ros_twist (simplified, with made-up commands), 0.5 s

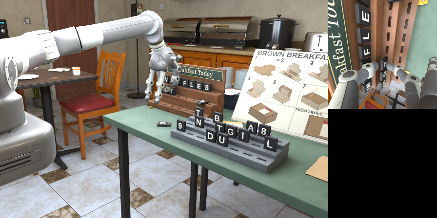R 798 144 105, 44 -3 -90, -90 7 -44, 20, tips 0 -22 175, 30 122 159, 0 21 178, -30 121 160. Base. Camera -73 -571 340, 72 63 -29, 66 -75 1

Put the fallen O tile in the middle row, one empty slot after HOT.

twist: {linear: {x: -0.009, y: 0.001, z: 0.012}, angular: {x: 0.00, y: 0.00, z: 0.00}}
gripper: {position: 0.023}
thumb: {thumb_x: 0.000, thumb_y: 0.009, thumb_z: 0.000}
index: {index_x: 0.000, index_y: 0.004, index_z: -0.005}
middle: {middle_x: 0.000, middle_y: 0.000, middle_z: 0.000}
ring: {ring_x: 0.000, ring_y: 0.002, ring_z: -0.001}
cmd_vel: {linear: {x: 0.000, y: 0.000}, angular: {z: 0.000}}
